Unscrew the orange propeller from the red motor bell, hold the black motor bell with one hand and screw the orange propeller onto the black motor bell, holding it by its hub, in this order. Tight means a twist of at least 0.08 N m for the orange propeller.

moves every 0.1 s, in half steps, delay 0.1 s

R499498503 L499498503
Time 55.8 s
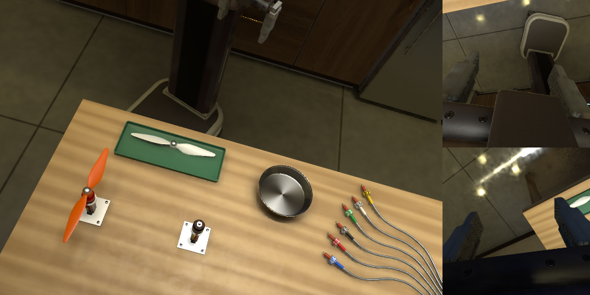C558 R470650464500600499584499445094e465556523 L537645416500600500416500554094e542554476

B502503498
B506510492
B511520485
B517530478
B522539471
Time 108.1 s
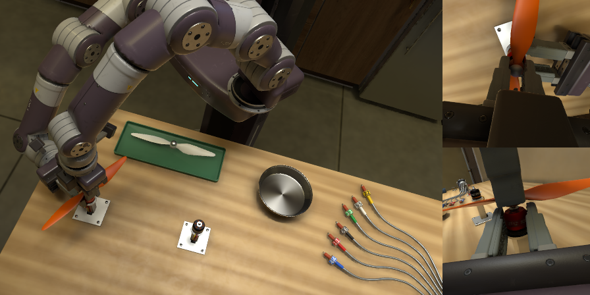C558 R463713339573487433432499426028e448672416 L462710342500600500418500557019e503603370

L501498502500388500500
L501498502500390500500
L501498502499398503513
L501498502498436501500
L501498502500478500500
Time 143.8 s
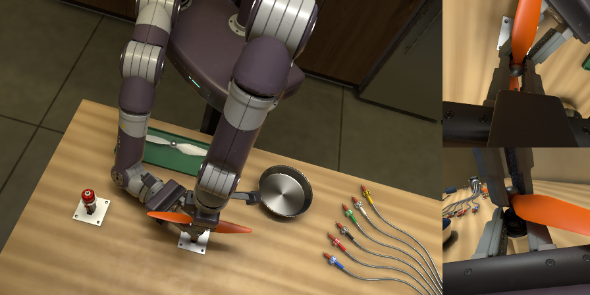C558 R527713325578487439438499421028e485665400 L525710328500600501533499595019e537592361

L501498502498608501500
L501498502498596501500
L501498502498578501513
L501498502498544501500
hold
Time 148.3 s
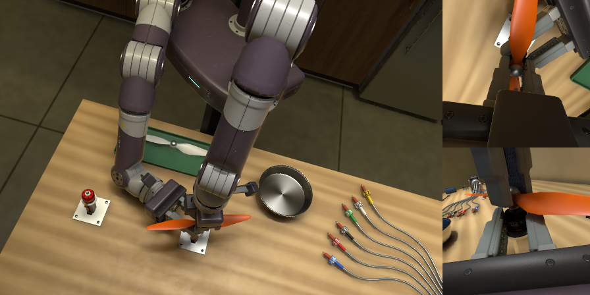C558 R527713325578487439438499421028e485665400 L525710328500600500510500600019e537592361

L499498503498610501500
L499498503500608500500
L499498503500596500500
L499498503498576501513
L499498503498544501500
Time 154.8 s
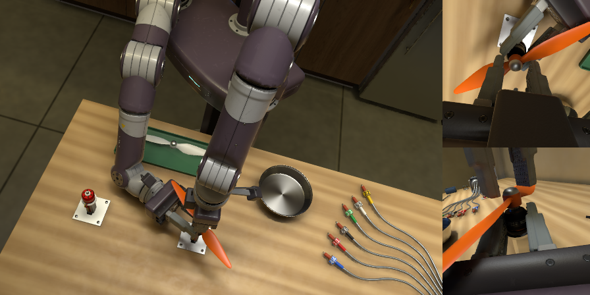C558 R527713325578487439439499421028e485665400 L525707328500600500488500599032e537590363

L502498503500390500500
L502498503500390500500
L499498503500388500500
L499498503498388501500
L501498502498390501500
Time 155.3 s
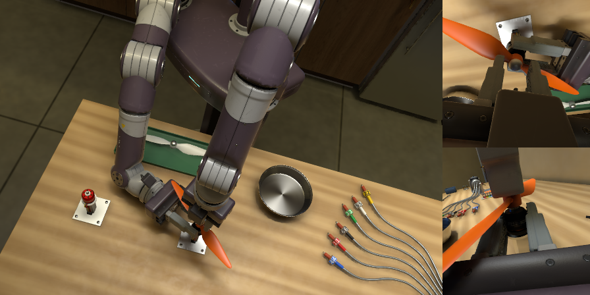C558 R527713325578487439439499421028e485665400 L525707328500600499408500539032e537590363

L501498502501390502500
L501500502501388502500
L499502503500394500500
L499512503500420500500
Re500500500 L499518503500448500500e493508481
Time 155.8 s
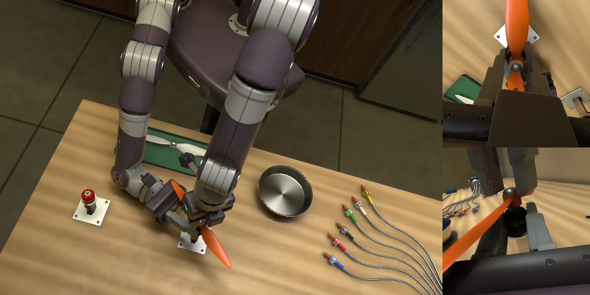C558 R527713325578487439438499421028e485665400 L525708328500600500414500448032e537591362

L501514502498474501500
hold
hold
L500498504500502500468
hold
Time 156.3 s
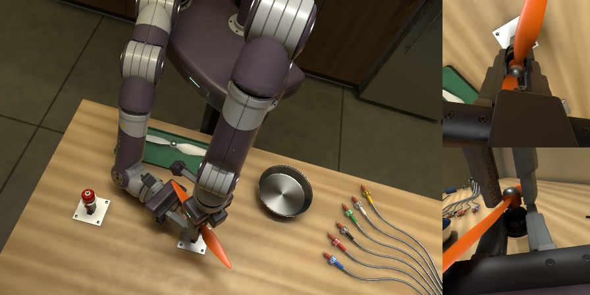C558 R527713325578487439438499421028e485665400 L525710328500600499421500439032e536592360

L501498502
hold
L501498502500508500500
L501498502500546500500
L501498502500588500500
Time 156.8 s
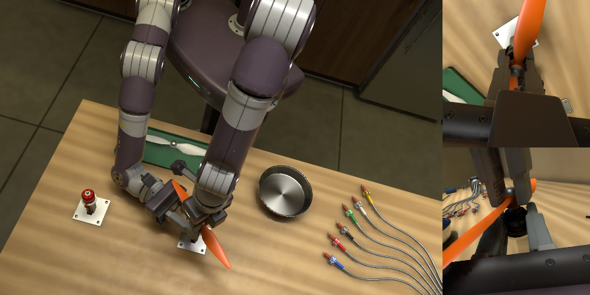C558 R527713325578487439438499421028e485665400 L525710328500600500413499451019e536592360

L501498502499606498500
L501498502499610498500
L501498502499610498500
L501498502499610498500
L499498503499612498500
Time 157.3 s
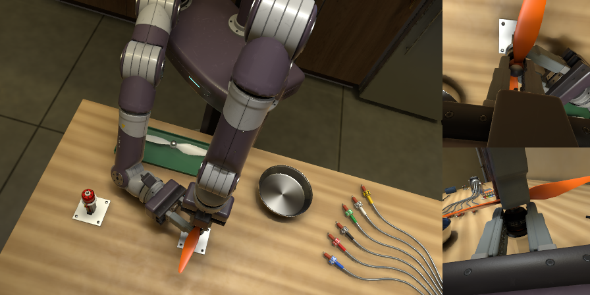C558 R527713325578487439438499421028e485665400 L525710328499600500408500540019e537592360

L499498503499612498500
L499498503499612498500
L499498503499610498500
L499498503499610498500
L499498503499612498500
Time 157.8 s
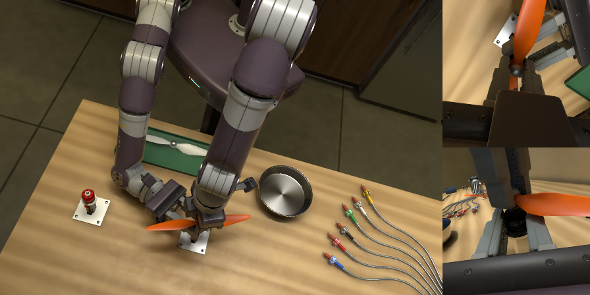C558 R527713325578487439438499421028e485665400 L525710328500600500488500599019e537592360

L499498503500612500500
L499498503500608500500
L500498504498596501500
L500498504498578501513
L500498504500544500500
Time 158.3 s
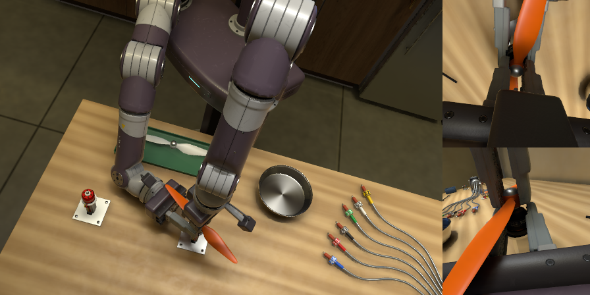C558 R527713325578487439438499421028e485665400 L525710328500600500575501566019e537592360

hold
L499498503500502500500
hold
hold
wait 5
L499486503499484498500
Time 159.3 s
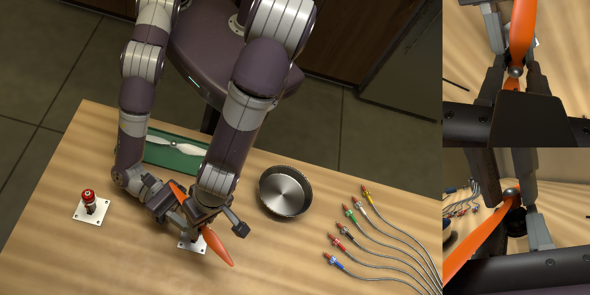C558 R527713325578487439438499421028e485665400 L525710328500600500583500556032e537592360

L499476503499462498500
L502480503498432501500
L501490502498404501500
L501494502500392500500
L499496503500390500500
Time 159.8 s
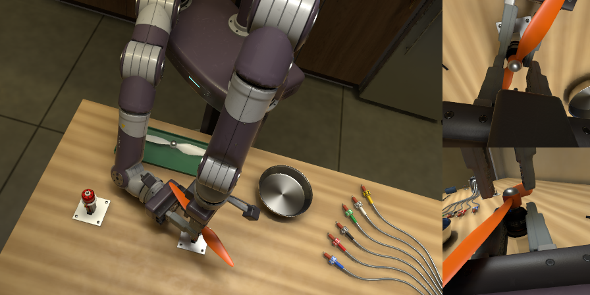C558 R527713325578487439439499421028e485665400 L525707328500600499537501593032e537590363

L499498503501388502500
L501498502499388503500
L501498502500388500500
L500498504500390500500
L499500503500390500500
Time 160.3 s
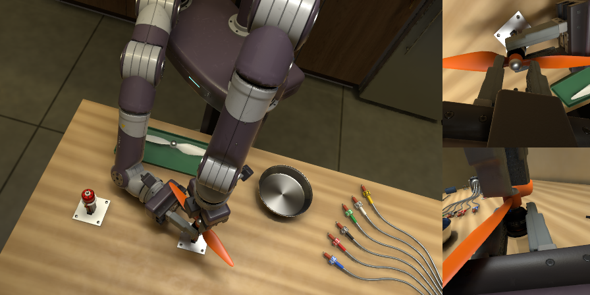C558 R527713325578487439439499421028e485665400 L525707328500600500438501579032e537590363

L501500502498388501500
L501498502499388503500
L500496504499390503500
L499500503500390500500
L501504502500394500500
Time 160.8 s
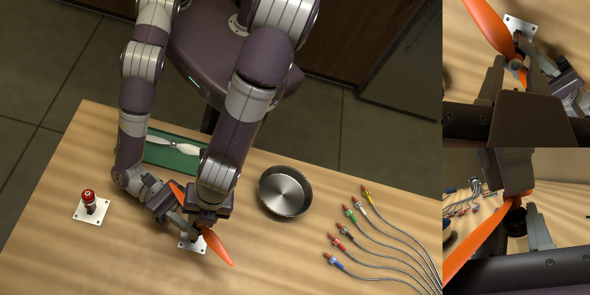C558 R527713325578487439439499421028e485665400 L525707328500600499401500487032e537590363

L501512502498418501500
L501518502498448501500
L499512503500476500500
hold
hold
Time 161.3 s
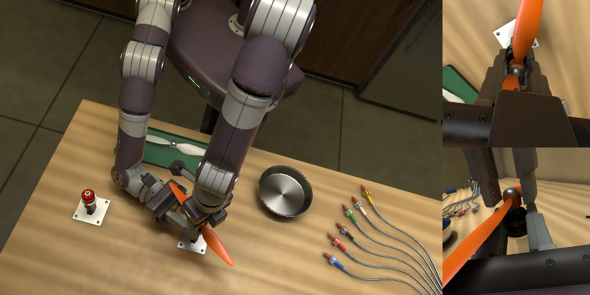C558 R527713325578487439438499421028e485665400 L525710328501600500422500437032e536592361

L501498502498500501468
hold
hold
hold
L500498504500508500500
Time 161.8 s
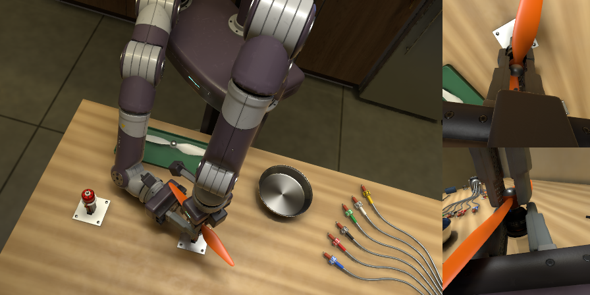C558 R527713325578487439438499421028e485665400 L525710328500600499422500437019e537592361

L500498504500546500500
L500498504502588499500
L500498504502608499500
L500498504502612499500
Re500502500 L499498503501612497500e498498492
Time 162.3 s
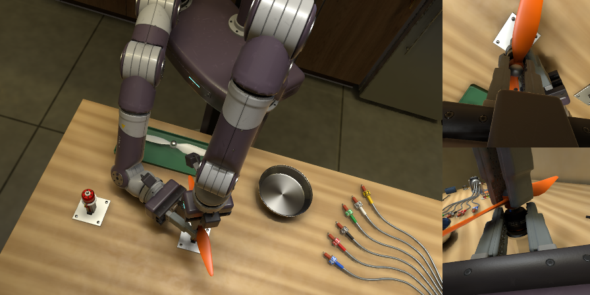C558 R527713325578487439438499421028e485665400 L525710328500600499400500497019e537592361

L499498503499610498500
L499498503500610500500
L499498503500612500500
L499498503499612498500
L499498503499612498500
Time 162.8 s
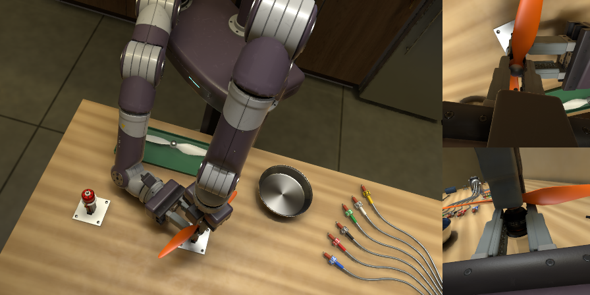C558 R527713325578487439438499421028e485665400 L525710328500600499447500585019e537592360

L499498503499612498500
L498498504499610498500
L499498505499610498500
L499498505500610500500
L499498505502596499500
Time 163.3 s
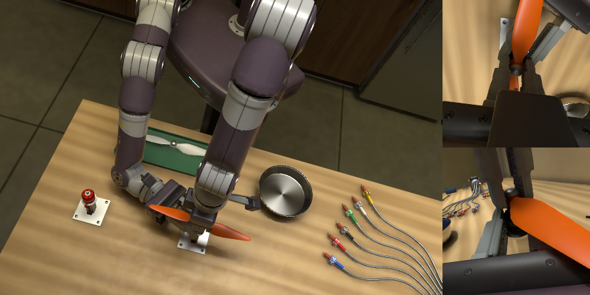C558 R527713325578487439438499421028e485665400 L525710328500600499546501589019e536592361

L499498505502578499513
L499498505500546500500
hold
hold
L501496502500496500500
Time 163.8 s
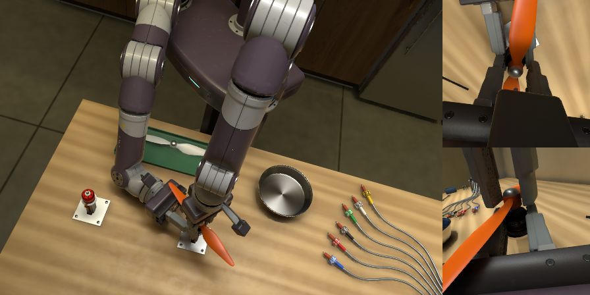C558 R527713325578487439438499421028e485665400 L525710328500600499582500558032e536592361

L501488502500484500500
L501478502500464500500
L501482502500432500500
L499490503501404502500
L499496503501392502500
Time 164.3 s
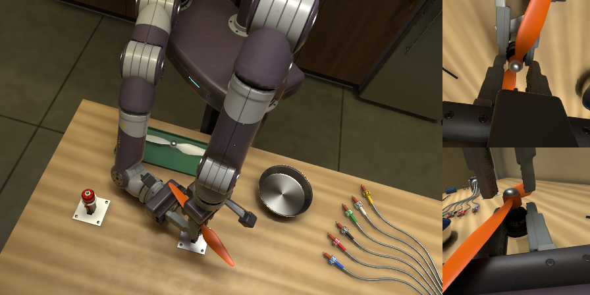C558 R527713325578487439439499421028e485665400 L525707328500600499554500584032e537590363

L502498503500388500500
L502498503500388500500
L499498503498390501500
L499498503498390501500
L501498502500388500500
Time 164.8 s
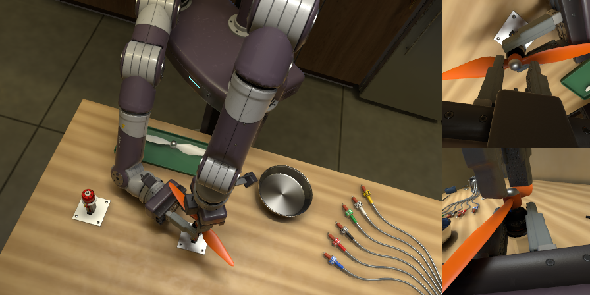C558 R527713325578487439439499421028e485665400 L525707328500600499455501589032e537590363

L501498502501388502500
L499498503499390503500
L499498503498390501500
L501498502500390500500
L501500502501388502500
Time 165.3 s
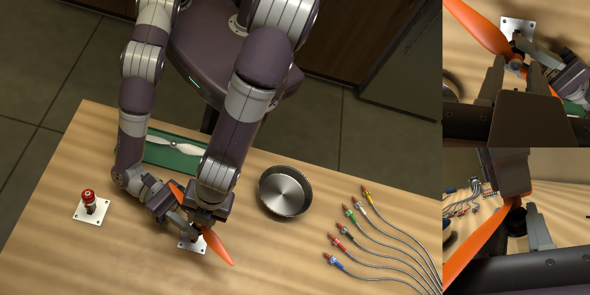C558 R527713325578487439439499421028e485665400 L525707328500600499400501506032e537590363

L499502503499392503500
L500512504498420501500
L502518503500450500500
L501512502500476500500
L499504503500492500500
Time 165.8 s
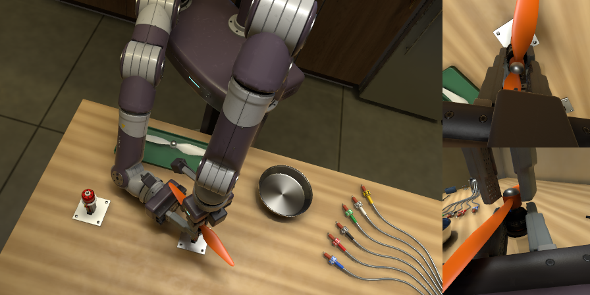C558 R527713325578487439438499421028e485665400 L525710328500600500422500437032e537592361

L499498503
L501498502500500500468
L501498502
hold
hold
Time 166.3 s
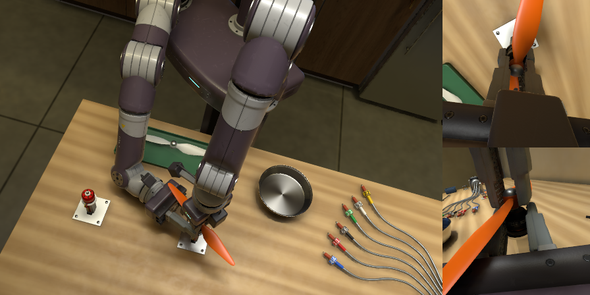C558 R527713325578487439438499421028e485665400 L525710328500600500423500436019e536592361

L502498503498508501500
L502498503500548500500
L500498504500588500500
L500498504499608498500
L499498503501610497500
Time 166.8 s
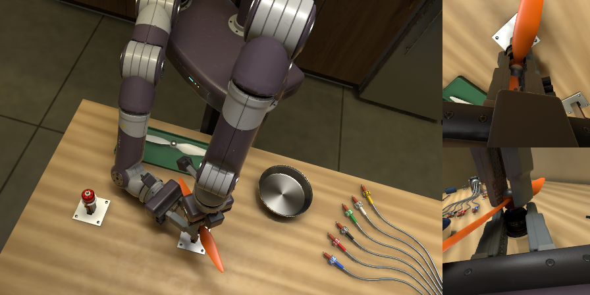C558 R527713325578487439438499421028e485665400 L525710328500600499403500475019e537592361

L499498503501610497500
L499498503502612499500
L499498503500612500500
L499498503499610498500e497498495
L499498503499610498500
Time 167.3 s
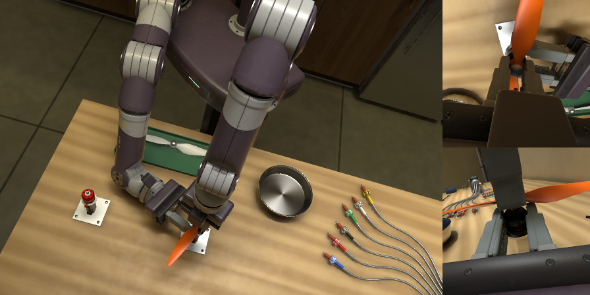C558 R527713325578487439438499421028e485665400 L525710328500600499430500571019e536592361

L499498503499612498500
L498498504499612498500
L498498504499610498500
L498498504500610500500
L499498505502608499500
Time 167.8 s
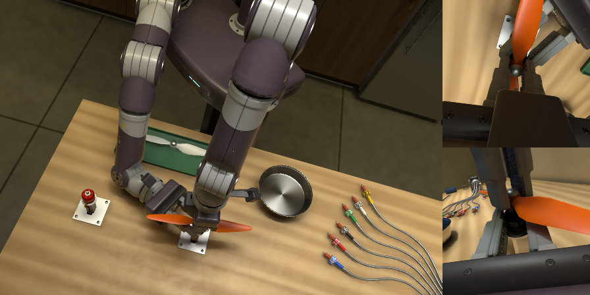C558 R527713325578487439439499421028e485665400 L525710328500600499526501597019e536592360

L499498505502596499500
L499498505500578500513
L499498505500544500500
hold
L499498503500502500500
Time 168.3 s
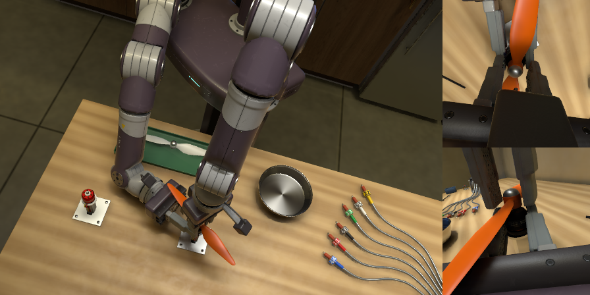C558 R527713325578487439439499421028e485665400 L525710328500600499580500560032e536592361

L501498502
hold
hold
hold
L501486502501484502500
L501476502503462501500
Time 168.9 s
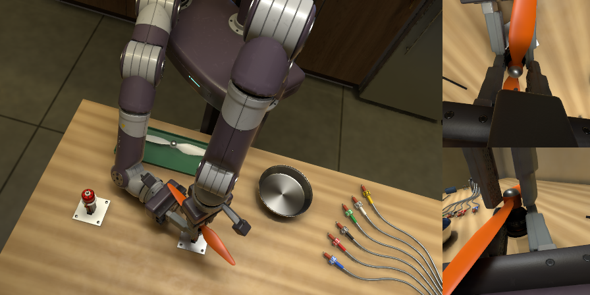C558 R527713325578487439439499421028e485665400 L525710328500600499580500561032e536592360

L501480502503430501500
L498490501500404500500
L501496502500392500500
L501498502500390500500
L499498503500388500500
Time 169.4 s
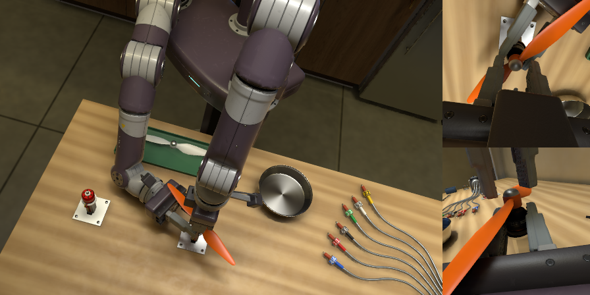C558 R527713325578487439439499421028e485665400 L525707328500600500514500599032e537590362

L499498503500388500500
L501498502500390500500
L501498502500390500500
L499498503500388500500
L499498503500388500500
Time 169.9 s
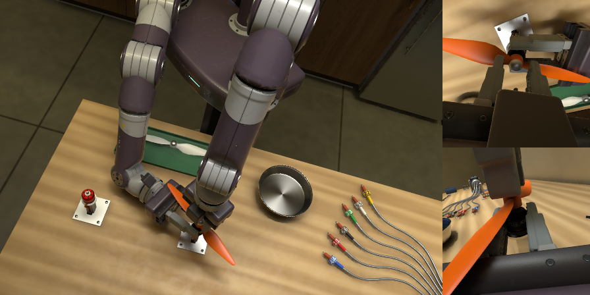C558 R527713325578487439439499421028e485665400 L525707328500600500421500562032e537590362

L502498503500390500500
L502498503500390500500
L499500503500390500500
L499504503500394500500
L501512502500418500500
